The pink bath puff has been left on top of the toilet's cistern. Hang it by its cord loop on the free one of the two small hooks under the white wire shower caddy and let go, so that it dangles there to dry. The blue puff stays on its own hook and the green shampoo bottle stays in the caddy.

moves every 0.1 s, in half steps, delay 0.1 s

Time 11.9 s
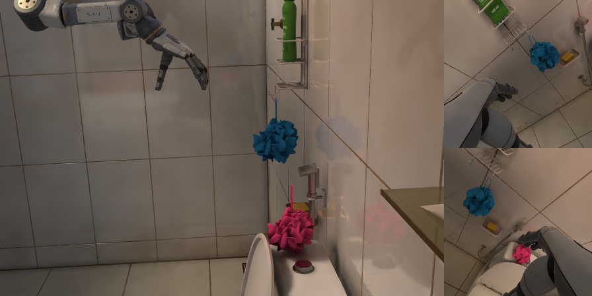C515 R472544596500600500600500505096t515488623i521606624m504606625r487607622l472604602e383493598 L466548672500600500400501495096t515512623i521394624m504394625r487393622l472396602e419512734

hold
Rt500499499i500502499
Rt500492497i500509496m500505498r500503499
Rt499485492i500515491m500514492r500509495l499505497
Rt501480487i500522485m500516489r500515490l499511492
Rt501483487m500515488r500517488l498518484
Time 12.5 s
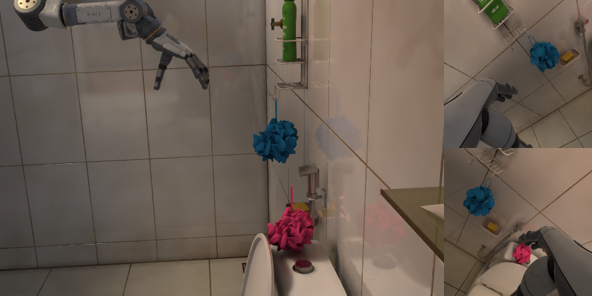C515 R472544595500600500600500505096t515478619i521615620m504615621r487612619l471607601e383493598 L466548672501600500400501496096t515512623i521394624m504394625r487393622l472396602e419512734

Rt499490491i500509491l499514487
Rt500495495i500505495m500508493r500508494
Rt500498497r500506495l499504495
Rl499503496
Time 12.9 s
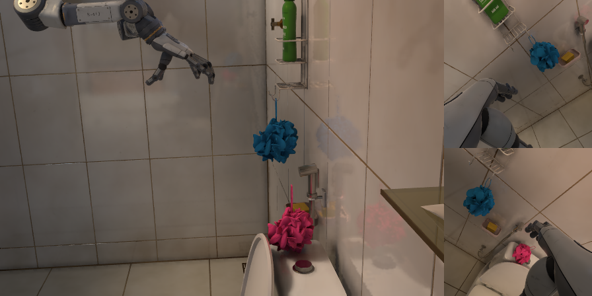C515 R472544595500600500600500505096t515464607i521629608m504628610r487628608l470623586e383493598 L466548672501600500400501496096t515512623i521394624m504394625r487393622l472396602e419512734

R502498499500506500500 L500500508
R508496494499514502500 L499500520
R515494492501522504500 L499500535
R520490489501530504500 L497500547
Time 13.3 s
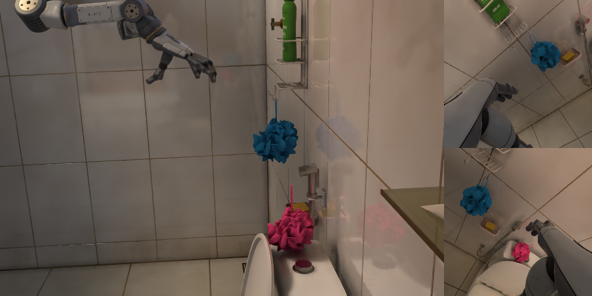C515 R474544595499600500600501497096t516464606i521630607m504630608r487631605l470624585e385495600 L466548675501600500400501496096t515512623i521394624m504394625r487393622l472396602e418512738

R523488485501536504500 L498500553e499486556
R525488486501536504500 L500500554e504482559
R527488485499534502500 L500500554e499480556
R528486483498536499500 L498502553
